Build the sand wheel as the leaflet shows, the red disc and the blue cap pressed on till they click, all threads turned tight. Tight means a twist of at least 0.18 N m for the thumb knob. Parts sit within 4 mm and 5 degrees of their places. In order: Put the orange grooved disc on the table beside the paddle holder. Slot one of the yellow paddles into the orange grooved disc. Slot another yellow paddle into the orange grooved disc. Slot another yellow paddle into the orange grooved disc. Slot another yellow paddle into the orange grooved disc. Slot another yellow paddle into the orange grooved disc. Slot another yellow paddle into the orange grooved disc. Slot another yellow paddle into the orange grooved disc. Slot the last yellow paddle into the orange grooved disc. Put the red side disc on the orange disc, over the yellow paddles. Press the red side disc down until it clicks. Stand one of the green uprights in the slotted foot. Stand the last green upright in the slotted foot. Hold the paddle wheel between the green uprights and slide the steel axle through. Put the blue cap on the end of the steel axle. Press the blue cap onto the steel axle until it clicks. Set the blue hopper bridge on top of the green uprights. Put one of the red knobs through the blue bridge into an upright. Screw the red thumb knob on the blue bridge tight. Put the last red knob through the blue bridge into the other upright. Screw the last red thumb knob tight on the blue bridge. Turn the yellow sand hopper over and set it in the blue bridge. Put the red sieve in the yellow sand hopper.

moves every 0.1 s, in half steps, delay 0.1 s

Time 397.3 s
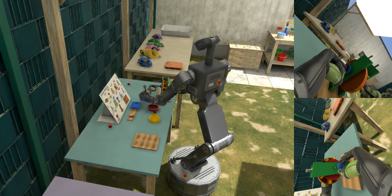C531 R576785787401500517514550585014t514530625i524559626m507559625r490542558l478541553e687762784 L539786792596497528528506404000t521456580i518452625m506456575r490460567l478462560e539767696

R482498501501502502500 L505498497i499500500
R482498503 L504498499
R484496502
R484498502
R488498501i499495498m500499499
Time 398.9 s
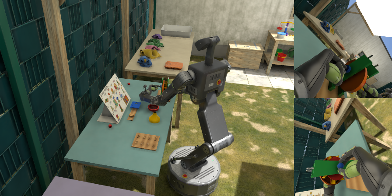C531 R569785788402498517514550585015t514530625i524560625m507560625r490542558l478541553e681764783 L540786792596497528528506404000t521456580i517452625m506456575r490460567l478462560e539768696

hold
hold
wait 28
R500498500
R498498501 L499498498500498500500
R496498499500498500500 L498498499i500499500
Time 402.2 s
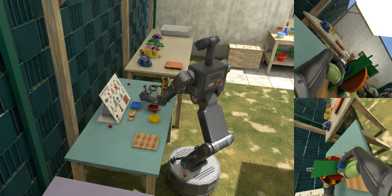C531 R569785788402498517514550585014t514530625i524560625m507560625r490542558l478541553e680764783 L540786792596497528528506404000t521456580i517452625m506456575r490460567l478462560e539768696

R498498499 L499498498
L506496498i500499500
R500498500
Li500498501
R498498499
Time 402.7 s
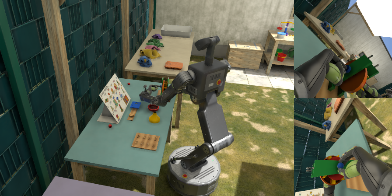C531 R568785788401498517513550585014t514530625i524560625m507560625r490542558l478541553e680764783 L540786792596497529529506405000t521456580i518454624m506456575r490460567l478462560e540768695

R496498499
R496498499
R496498501 Li499499500
R496498501
R496498499
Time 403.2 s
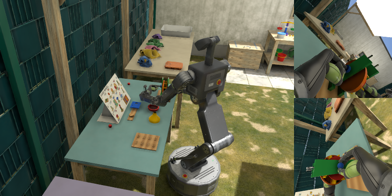C531 R567785788401498517513550585014t514530625i524560625m507560625r490542558l478541553e679764783 L540786792596497529529506405000t521456580i517452625m506456575r490460567l478462560e540768695

R496498499 Li499497501
hold
hold
hold
hold
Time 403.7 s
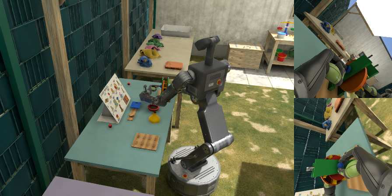C531 R566785788401498517513550585014t515530625i524560625m507560625r490542558l478541553e678765783 L540786792596497529529506405000t521456580i517451625m506456575r490460567l478462560e540768695

hold
Li500501500
hold
hold
Li500501500
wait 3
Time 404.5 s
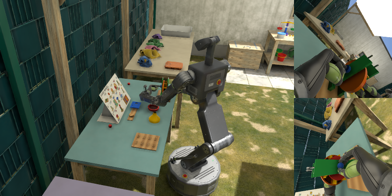C531 R566785788401498517513550585014t515530625i524560625m507560625r490542558l478541553e678765783 L540786792596497529529506405000t521456580i517453624m506456575r490460567l478462560e540768695

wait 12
Li500499500
hold
hold
Li499497501
hold
hold
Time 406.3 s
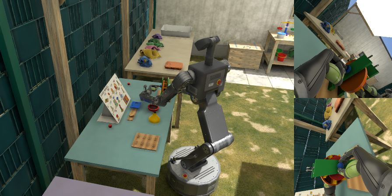C531 R566785788401498517513550585014t515530625i524560625m507560625r490542558l478541553e678765783 L540786792596497529529506405000t521456580i517453624m506456575r490460567l478462560e540768695

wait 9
Li500500499
hold
hold
hold
hold
Rt502506499i499495499m500499500
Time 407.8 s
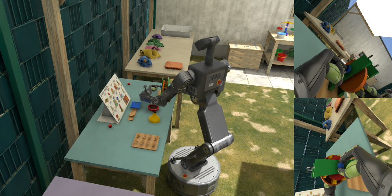C531 R566785788401498517513550585014t515530625i524560625m507560625r490542558l478541553e678765783 L540786792596497529529506405000t521456580i517454624m506456575r490460567l478462560e540768695

Rt501502500i500498500 Li499497501
Rt500499500i500501500m500501500
Rt500497500i500503500m500503500 L501498498i499496501
Rt500495500i500505500m500506500 L499498498
R504498499t500491499i500510499m500510500r500500502l500499502 L498498499
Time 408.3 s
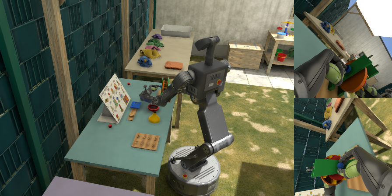C531 R566785788401498517513550585019t515528625i524562626m507562625r490542558l478541553e678765783 L540786792596497529529506405000t521456580i517452624m506456575r490460567l478462560e540768695

R515498496t500495499l500499504
R529498494i500505500r500499506e522492506 Li500498501
R538498494t500501500l500500503
R536496495r500499505 Li500499500
R523498494l500500502
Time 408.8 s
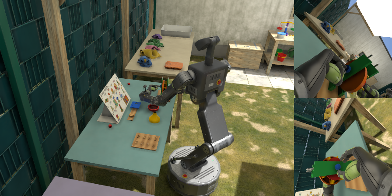C531 R572785788401498517514550585033t515522624i524571626m507571625r490541564l478540557e682763784 L539786792596497529529506405000t521456580i517451625m506456575r490460567l478462560e539768695

L499498498
Li500502500
R500498500l501499501
hold
Li500499500
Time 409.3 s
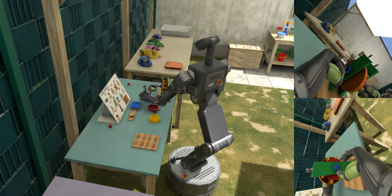C531 R574785787401498517513550585033t515523624i524571626m507571625r490540566l479539559e685763783 L539786792596497529529506405000t521456580i517453624m506456575r490460567l478462560e539768695

Rt504502500i500504500m500501500
Rt529516497i501523499m500513503r500499507l500500501
Rt548536485i502545492m500541502r498507532l500500514
Rt547554468i502562476m498560492r494547553l492521540 L502498499
Rt520561457i501548474m498561479r491592534l481564537
Rt493550461r492591503l480578513
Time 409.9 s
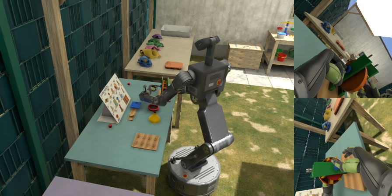C531 R574785787401498517513550585044t563554612i526616618m507610628r488548600l479540577e685763783 L539786792596497529529506405000t521456580i517452624m506456575r490460567l478462560e539768695

Rt487527479i500508491r499555482l488558490
Rt492509493i501505494m499510491r501518487l498527483
Rt494503499i500504496m499507493r501510491l501510492
R498498499504504499500t496502500i500503496l500505495
R490496501510508497500i500503496m500502497r500504495
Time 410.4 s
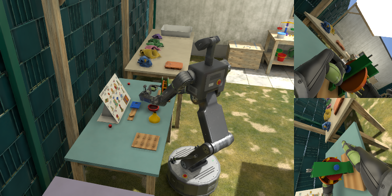C531 R574785787401498517513550585030t559602575i527641600m504653603r482641602l460621587e685763783 L539786792596497529529506405000t521456580i517452624m506456575r490460567l478462560e539768696

R477494506517518493500m500502498
R461492510527528491500
R452490513534536487500
R448490514538540486500m500502497e392522459
R448490514536538486500m500501498e390510459
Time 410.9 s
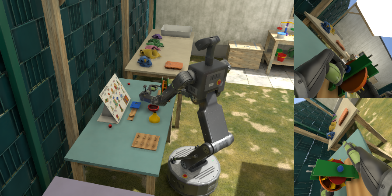C531 R566784790407500536534531589030t556604575i527644596m504654602r482645597l460622586e669769777 L539786792596497529529506405000t521456580i517452624m506456575r490460567l478462560e539768696

R452490513532534489500m500500499e398502459
R459492511525528491500m500499501
R467494507515518494500
R474496505507508496500m500499501
R481498505
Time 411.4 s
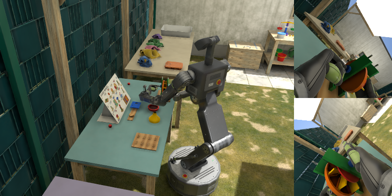C531 R554782795420496560560504580030t556604575i527644596m504654601r482645597l460622586e645770767 L539786792596497529529506405000t521456580i517452624m506456575r490460567l478462560e539768696

R486500504
R492498500
R496498499
R498498501 L504498499
R498496501 L508498500
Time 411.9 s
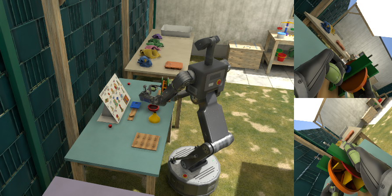C531 R550782795421496561561503579030t556604575i527644596m504653602r482645597l460622586e641769765 L539786792596497529529506405000t521456580i517452624m506456575r490460567l478462560e539768696

R498496501 L510498499
R496496499 L512498497i499496502
R494496500 L514498496i500501500
R494494500501500502500 L516500498i499498501
R492494500 L518500499i500501500
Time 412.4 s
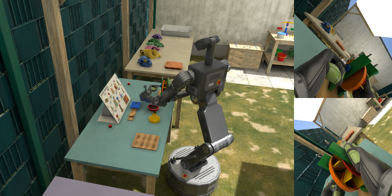C531 R549782795421496561561502579030t556604575i527644596m504653602r482645597l460622586e640769765 L540786791595497530530506405000t521456580i517448626m506456575r490460567l478462560e540768694

R490494501 L520500499i500503499
L520502499i501505498
R490494503 L521502501i501509497
Li502511497
hold
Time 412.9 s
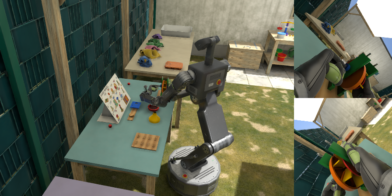C531 R548782795421496561561503579030t556604575i527644596m504653602r482645597l460622586e640769765 L540786791595496531531506405000t521456580i516446626m506456575r490460567l478462560e540769694

hold
L522500498
hold
Li501507498
hold
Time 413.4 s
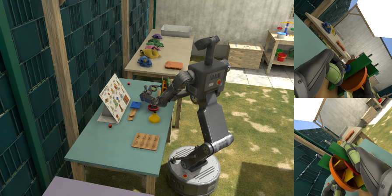C531 R548782795421496561561502579030t556604575i527644596m504653602r482645597l460622586e640769765 L540786792595497531531506405000t521456580i517451625m506456575r490460567l478462560e540769694

hold
hold
Li501510497
hold
Li502510496
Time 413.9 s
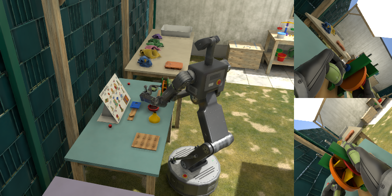C531 R548782795421496561561502579030t556604575i527644596m504653602r482645597l460622586e640769765 L540786792595497531531506405000t521456580i517450625m506456575r490460567l478462560e540769694

hold
Li501506498
Li501506498
hold
Li501506498
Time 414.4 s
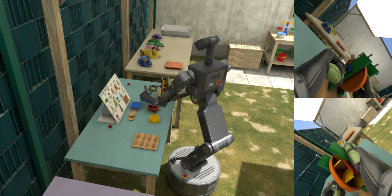C531 R548782795421496561561502579030t556604575i527644596m504653602r482645597l460622586e640769765 L540786792595497531531506405000t521456580i517453624m506456575r490460567l478462560e540769694

hold
hold
hold
hold
hold
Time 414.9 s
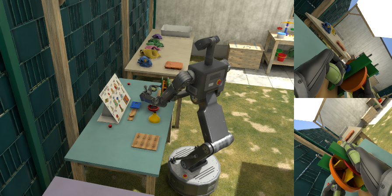C531 R548782795421496561561502579030t556604575i527644596m504653602r482645597l460622586e640769765 L540786791595497531531506405000t521456580i517452625m506456575r490460567l478462560e540769694

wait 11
Li501507497
hold
Li501508497
hold
hold
